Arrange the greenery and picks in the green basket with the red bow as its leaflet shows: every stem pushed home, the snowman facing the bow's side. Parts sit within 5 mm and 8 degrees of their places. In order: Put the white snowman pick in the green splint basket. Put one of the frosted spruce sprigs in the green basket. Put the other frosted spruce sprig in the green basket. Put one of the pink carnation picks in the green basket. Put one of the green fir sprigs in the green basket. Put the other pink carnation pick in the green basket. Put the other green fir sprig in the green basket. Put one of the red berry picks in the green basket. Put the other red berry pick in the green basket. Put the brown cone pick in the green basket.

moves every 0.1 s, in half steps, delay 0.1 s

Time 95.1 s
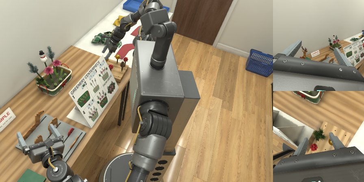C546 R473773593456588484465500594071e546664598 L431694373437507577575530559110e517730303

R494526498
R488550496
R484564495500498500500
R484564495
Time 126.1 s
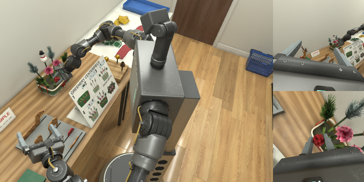C546 R399786529441581496435455561036e480706576 L431694373437507577575530559110e517730303

R496510505
R498510503
R498510503
R498510503
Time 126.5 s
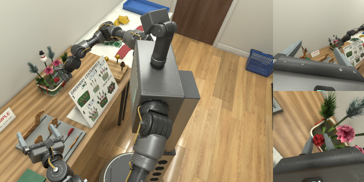C546 R398788529441580496435455561036e480707576 L431694373437507577575530559110e517730303

R496510505
R498510503
hold
hold
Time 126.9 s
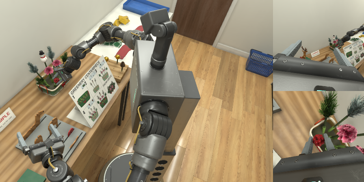C546 R398790530441580496435455561036e480708575 L431694373437507577575530559110e517730303

hold
R499502502
R498506503
hold
hold
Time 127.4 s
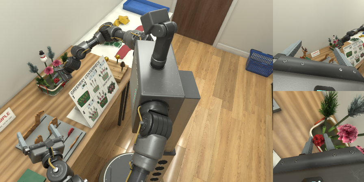C546 R398790530441580496435455561036e480708575 L431694373437507577575530559110e517730303

hold
hold
R499502502
hold
hold
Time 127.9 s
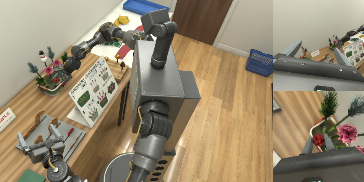C546 R398790530441580496435455561036e480708575 L431694373437507577575530559110e517730303

hold
R500500500
hold
hold
hold
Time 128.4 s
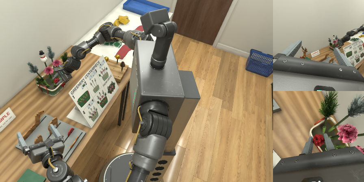C546 R398790530441580496435455561036e480708575 L431694373437507577575530559110e517730303

R500500500500500500514
hold
hold
hold
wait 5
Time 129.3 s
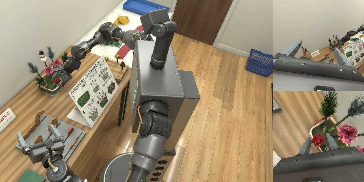C546 R398790530441580496435455561050e480708575 L431694373437507577575530559110e517730303

hold
R506490502
R515478503
R529454508497504500500
R540436517496508499500
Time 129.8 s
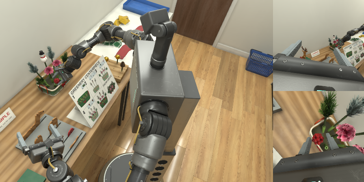C546 R399788531441581496435455561050e481707576 L431694373437507577575530559110e517730303

R551420535493514500500
R557416554492518501500
R560420571490524500500
R560428581488528499500
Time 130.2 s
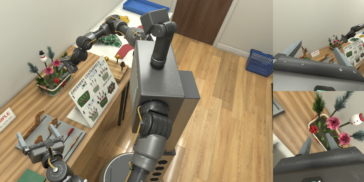C546 R411771540440580499443458571050e492696587 L431694373437507577575530558110e517730303

R563436587487530498500
R567444588486530499500
R573446587487530498500
R579450582487528498503
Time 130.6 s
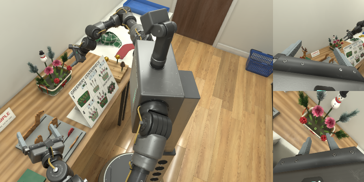C546 R422761554440580503456465583050e504687594 L431694373437507577575530558110e517730303

R585450577488528496500
R593456570488526496500
R599460562488524496500
R604466558488524496500e611436504
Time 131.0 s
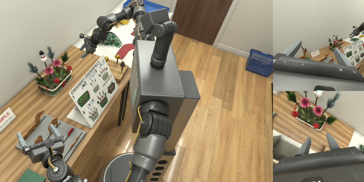C546 R441751570443582507473474593053e528671599 L431694373437507577575530558110e517730303

R610470553489524495500
R612478549487524493503
R615488546487526493500
R616498544487528493500
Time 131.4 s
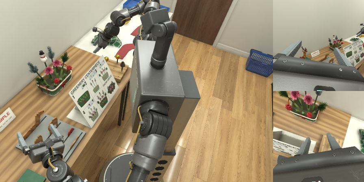C546 R462746580448585510489482598056e549659597 L431694373437507577575530558110e517730303

R618512541489530492500
R617524540487534493500e589470469
R611538538487536493500
R606550537488538496500
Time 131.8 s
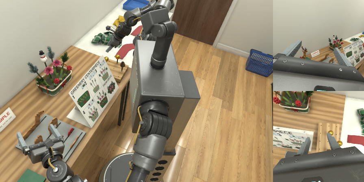C546 R484750587454588513510490599056e566652591 L431694373437507577575530558110e517730303

R601564538489540495500
R595572536489542495500
R583582533489540495500e528534496
R574588531490538497500
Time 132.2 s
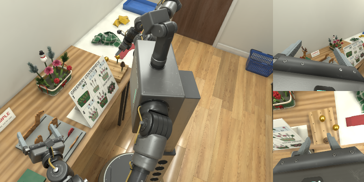C546 R501761593460590518532496595056e572653589 L431694373437507577575530558110e517730303

R554586524491530499500
R538576520494522498500
R518556513
R505536506501504498500
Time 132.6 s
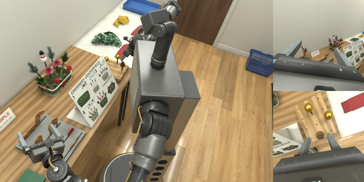C546 R511778598464591520550501587056e573664590 L431694373437507577575530558110e517730303

R499518502
R498506499500502500500
hold
hold
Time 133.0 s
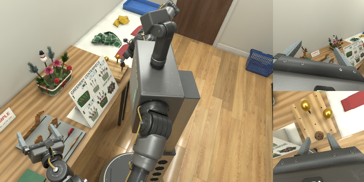C546 R511781598465591520551500586056e572666591 L431694373437507577575530559110e517730303

hold
R500510500
R497524500
R493542503e483536510
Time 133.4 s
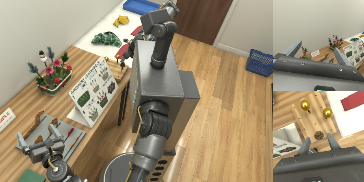C546 R511783598465591520551500586056e571667592 L431694373437507577575530559110e517730303

R489554505
R489556505
R493548507e504554498
R495530511503500500500e562582469
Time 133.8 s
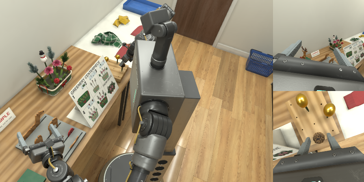C546 R509792599465591520551500586056e567673594 L431694373437507577575530559110e517730303

R496520502e606614439
R499512494500500500500e579588449
Re533544475
hold
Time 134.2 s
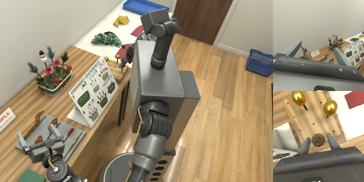C546 R509796599465591521551500586056e581691585 L432694373437507577575530559110e517730303

R497500500498500499479
hold
hold
hold
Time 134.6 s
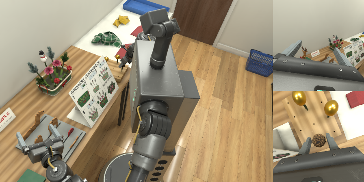C546 R508796599465592520551500586043e581691585 L430694373437507577575530559110e517730303

hold
hold
hold
hold
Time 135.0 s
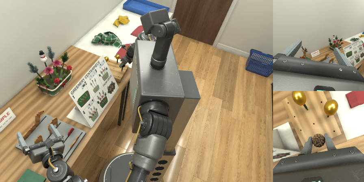C546 R508796599465592520551500586039e581691585 L431694373437507577575530559110e517730303

R500500500
hold
hold
hold
R500488500
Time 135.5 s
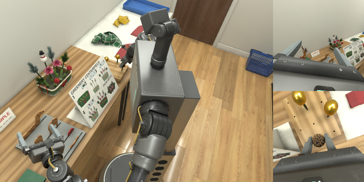C546 R508796599465592520551500586039e581691585 L431694373437507577575530559110e517730303

R500474500
R500458500
R500448500
R500442500e510458500
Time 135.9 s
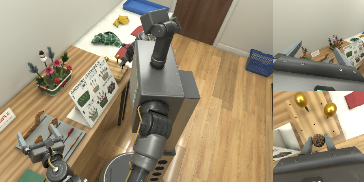C546 R508792599465591520551500586040e582688585 L431694373437507577575530559110e517730303

R498440499500498500500e514458498
R491432499502494501500e508454499
R484424495503486500500e502450501
R468418489503476500500
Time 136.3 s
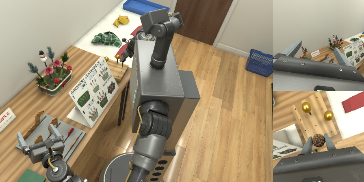C546 R508780599465591520549500587039e584679585 L431694373437507577575530559110e517730303

R456416486503468500500
R446422483503462500500
R444430482503458500500
R444442482504458501500
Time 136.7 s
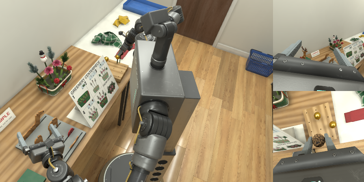C546 R501764597462591515532498595039e581669587 L431694373437507577575530559110e517730303

R442450481504458501500e472488514
R442456478506458502500
R442460475506458502500
R440464474506458505500
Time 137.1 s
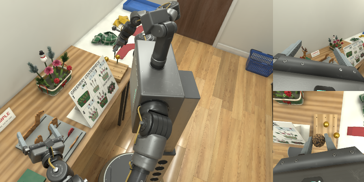C546 R490754593458591507504495600040e575665590 L431694373437507577575530559110e517730303

R438468473505460506500
R438474470506460509500
R436480466506460509500
R432488461505460511500
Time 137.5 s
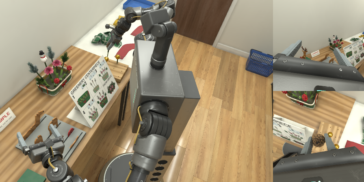C546 R477747587454589497474489596040e566665594 L431694373437507577575530559110e517730303

R429494458505460511500e447520518
R424502452505460514500e443526518
R417508445505462516500
R411518438505464516500
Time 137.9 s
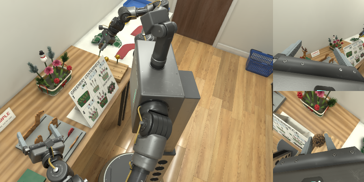C546 R464746580450586489453484587040e558668596 L431694373437507577575530559110e517730303

R405524434505468516500
R402530431505474514500
R402534431505480514500
R402540434507484510500
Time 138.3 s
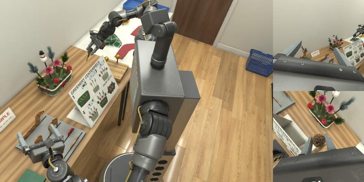C546 R447750568445581480438476574040e541672599 L431694373437507577575530559110e517730303

R405542436509488509500
R406546439509492509500
R409552441508494506500
R412564448508496506500
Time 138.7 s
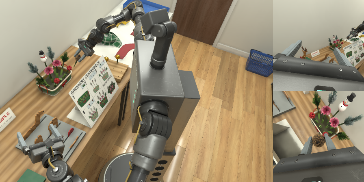C546 R428758555442579479433468567040e518678598 L431694373437507577575530559110e517730303

R420572454508500503500e393536464
R438574470508502503500
R456566483
R477554494
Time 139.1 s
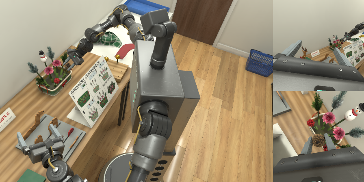C546 R412771546440578481432464564039e498685592 L431694373437507577575530559110e517730303

R491536499
R499516502
R500506503
hold
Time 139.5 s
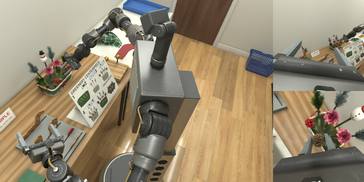C546 R409779545440578483433463564039e493689589 L431694373437507577575530558110e517730303

hold
hold
R500502500
R496504502
R495508504
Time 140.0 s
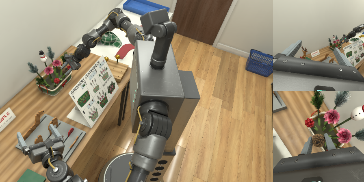C546 R409780546440578483433463564040e493689589 L431694373437507577575530559110e517730303

R493510503
R494510501
R494510501
R496510502
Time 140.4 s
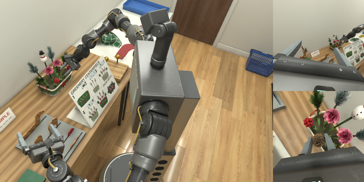C546 R408781546440578483433463564040e492691588 L431694373437507577575530559110e517730303

R496512502
R498510503
R496510502
R496510502
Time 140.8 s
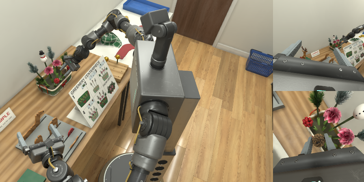C546 R407783547440578483433463564040e491692587 L431694373437507577575530559110e517730303

R496512502
R496510502
R497510500
R497510500
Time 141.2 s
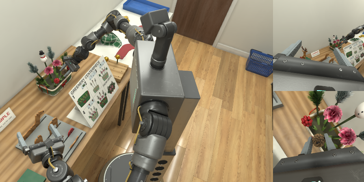C546 R406786547440578483433463564040e490693587 L431694373437507577575530559110e517730303

R496512502
R496512502
R496510502
R496510502
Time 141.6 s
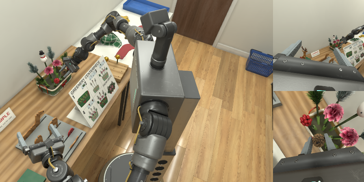C546 R405788547440578483433463564040e489694586 L431694373437507577575530559110e517730303

R496510502
R496510502
R497508500
R497506500
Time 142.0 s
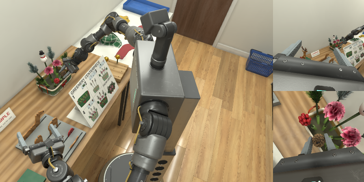C546 R405790548440578483433463564040e488695585 L431694373437507577575530559110e517730303

hold
hold
hold
R499502502
hold
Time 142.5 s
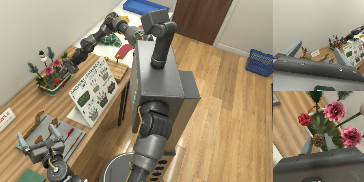C546 R404790547440578482433463564039e488695585 L431694373437507577575530559110e517730303

hold
hold
R499502502500500500514
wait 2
R500500500
hold
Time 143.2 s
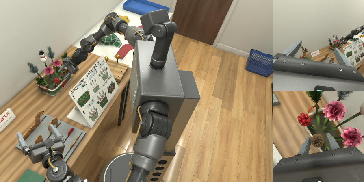C546 R404790548440578482433463564053e488695585 L431694373437507577575530559110e517730303

hold
hold
hold
R506490499
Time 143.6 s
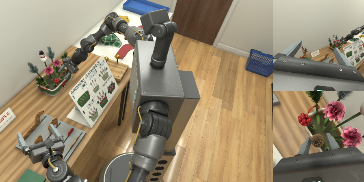C546 R404790547440578482433463564053e488695585 L431694373437507577575530559110e517730303

R513478499
R520454497502498501500
R522432494503498500500
R515410489
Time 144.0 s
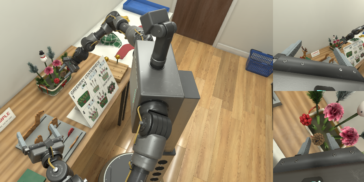C546 R407784547440578483433462563053e492691588 L431694373437507577575530558110e517730303

R506398485502500497516
R496392482501500498500
R490392480500500500500
R490406483497500500500
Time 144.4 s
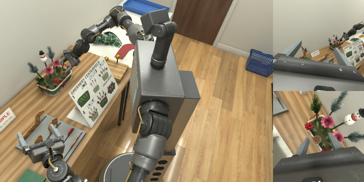C546 R408765544440578483432462563069e495683591 L431694373437507577575530559110e517730303

R492422484497500500500
R495446489
R495466494
R498484496500500500500
